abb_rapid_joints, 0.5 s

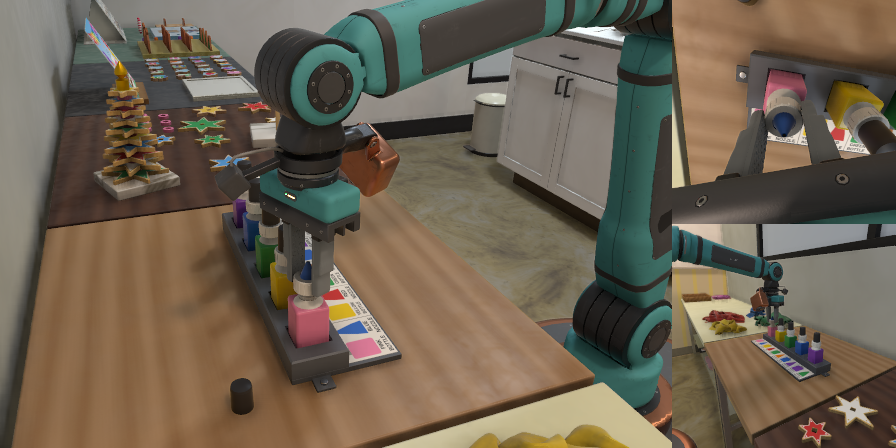R joints -24 7 94 0 78 167, 676 266 112, 1 0 -100, 60 -80 1, 32. Base. Camera 717 821 454, -11 -89 -44, -99 12 2
MoveAbsJ [-23.5,7.3,94.3,-0.3,78.0,166.5], vmax, fine, tool0;
g_MoveTo 31.8;
Set_base [0.0,0.0,0.0];

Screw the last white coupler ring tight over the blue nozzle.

MoveAbsJ [-23.4,7.3,94.4,0.0,78.0,108.2], vmax, fine, tool0;
g_MoveTo 46.8;
